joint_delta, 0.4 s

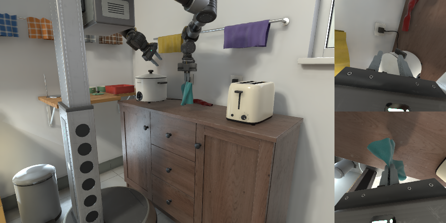R joints 77 12 -105 83 -71 -9 121, 507 -104 972, -2 1 -100, 63 -78 -2, 3. L joints 74 28 -123 133 29 -106 6, 474 155 1106, 78 11 -62, -61 -8 -78, 43. Torso joints 944. Base. Camera -315 -1018 1080, 58 79 -23, 80 -59 -1

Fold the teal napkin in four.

R517589471608514492347501 L500500501500501499499500 B500500500
